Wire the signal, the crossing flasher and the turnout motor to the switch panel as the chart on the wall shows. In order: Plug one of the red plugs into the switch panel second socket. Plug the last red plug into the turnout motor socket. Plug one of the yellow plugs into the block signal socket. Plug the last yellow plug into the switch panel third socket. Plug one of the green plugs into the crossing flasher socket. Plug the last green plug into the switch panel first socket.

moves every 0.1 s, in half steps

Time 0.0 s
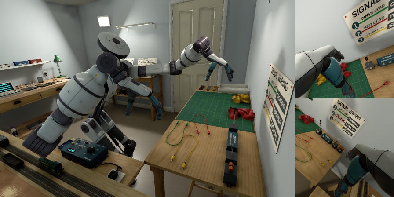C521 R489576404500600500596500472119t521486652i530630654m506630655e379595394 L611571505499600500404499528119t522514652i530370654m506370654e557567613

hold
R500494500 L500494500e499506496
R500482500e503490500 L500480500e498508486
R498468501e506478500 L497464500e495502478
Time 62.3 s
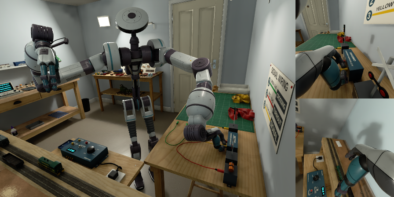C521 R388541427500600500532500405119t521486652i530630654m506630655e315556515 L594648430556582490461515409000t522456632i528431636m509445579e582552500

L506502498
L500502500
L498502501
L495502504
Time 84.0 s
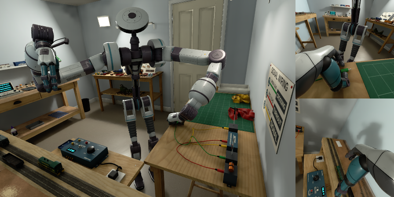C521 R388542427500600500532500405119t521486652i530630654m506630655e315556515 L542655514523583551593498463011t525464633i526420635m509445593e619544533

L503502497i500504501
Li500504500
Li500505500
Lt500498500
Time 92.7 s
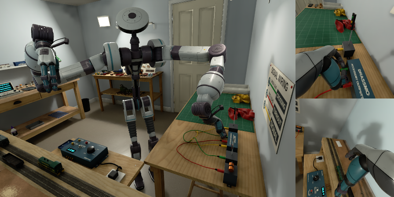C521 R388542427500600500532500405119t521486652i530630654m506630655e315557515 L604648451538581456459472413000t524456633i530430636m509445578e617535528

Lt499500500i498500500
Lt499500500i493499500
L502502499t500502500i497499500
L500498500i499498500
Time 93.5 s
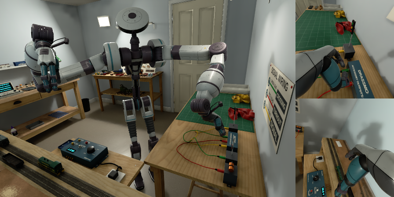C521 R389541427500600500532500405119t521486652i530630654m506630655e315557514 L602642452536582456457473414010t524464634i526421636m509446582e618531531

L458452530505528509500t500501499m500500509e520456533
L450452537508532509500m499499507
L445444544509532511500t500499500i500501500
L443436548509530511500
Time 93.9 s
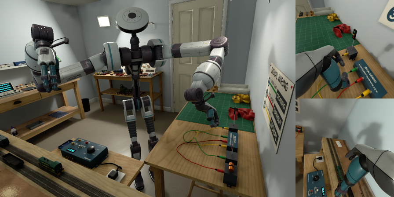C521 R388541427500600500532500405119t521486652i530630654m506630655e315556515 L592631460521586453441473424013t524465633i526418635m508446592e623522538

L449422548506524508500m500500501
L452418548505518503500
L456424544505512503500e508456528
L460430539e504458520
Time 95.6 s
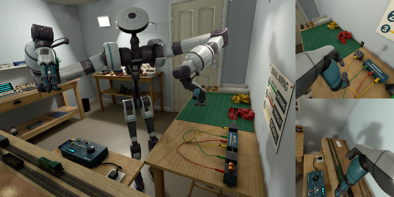C521 R388541427500600500532500405119t521486652i530630654m506630655e315556515 L575605476510589455431473433012t524465633i526419635m508446593e626508548

hold
hold
hold
hold
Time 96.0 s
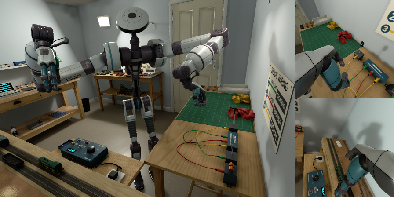C521 R388541427500600500532500405119t521486652i530630654m506630655e315556515 L575605476510589455431473433012t524465633i526419635m508446593e626508548

hold
hold
hold
hold
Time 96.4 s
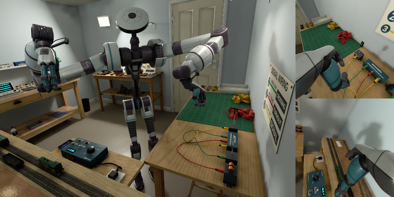C521 R388541427500600500532500405119t521486652i530630654m506630655e315556515 L575605476510589455431473433012t524465633i526419635m508446593e626508548

done
